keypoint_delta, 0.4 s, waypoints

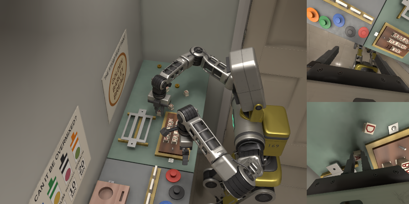R 12 1355 1260, 0 100 0, 93 0 -37, 19. L 108 1139 848, 0 100 0, 4 0 100, 110. Base. Camera 1382, -1 71 70, 100 2 0

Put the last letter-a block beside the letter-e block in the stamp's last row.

R505463492515499491482499510 L500500500 B500500500
